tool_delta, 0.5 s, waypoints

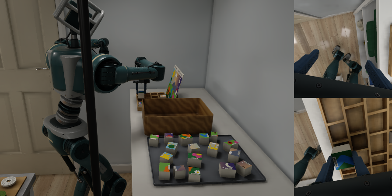R -34 545 1552, 0 100 0, 100 0 7, 41. L -291 439 1650, 0 100 -1, 94 0 -35, 110. Base. Camera 630, 0 35 94, 100 -1 0

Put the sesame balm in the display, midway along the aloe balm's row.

R500500530500500500498 L500500500 B500500500
